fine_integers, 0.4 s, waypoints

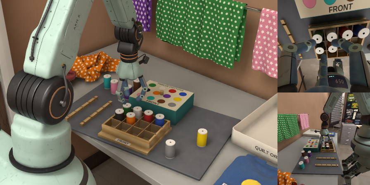R 396 108 901, 1 0 -100, -45 -89 0, 44, tips 0 -30 146, 26 15 146, -26 15 147. Base. Camera -447 -712 1603, 64 59 -50, 68 -74 0
39608,10805,90146,-30518,7330,-93,4383,0,-2984,14622,2593,1476,14633,-2595,1517,14656,0,0,0

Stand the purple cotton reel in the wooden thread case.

50629,22620,89240,-31268,2884,-38,4411,0,-2999,14620,2618,1477,14628,-2620,1519,14651,4,1,0
